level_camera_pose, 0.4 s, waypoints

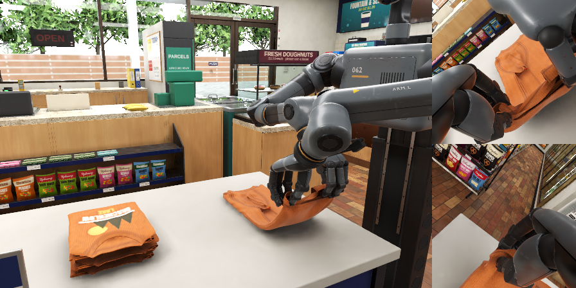R 287 300 712, 2 100 -3, 44 -4 -90, 0, tips 18 46 119, 25 59 124, 6 59 124, -13 55 121. L 174 300 650, -1 100 3, 44 3 -90, 0, tips 18 -46 120, 25 -60 124, 6 -59 124, -13 -55 121. Base. Camera 1221, 0 24 97, 100 0 0
R572575428502600497544496410000t500500500i500500500m500500500r500500500 L544575413499600503544503410000t500500500i500500500m500500500r500500500 B500500500

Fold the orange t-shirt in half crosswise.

R567566437503600495544494410000t503521489i498482492m500491496 L539566422499600503543503410000t503479489i498519492m500509496
